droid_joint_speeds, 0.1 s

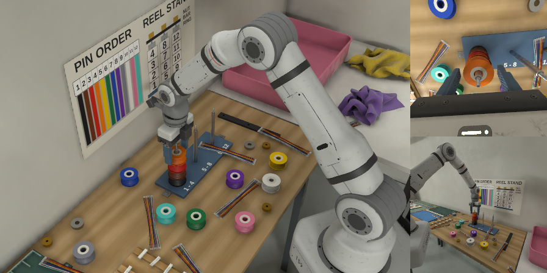R joints 62 42 97 0 40 -8, 323 -500 911, 0 0 -100, -81 -59 0, 70. Torso joints 549. Base. Camera 627 495 1896, -27 -70 -66, -93 36 1

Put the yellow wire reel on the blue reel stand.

[0.00, -0.18, -0.01, 0.00, 0.18, 0.00, 0.36, 0.000, 0.000, 0.000, 0.00]
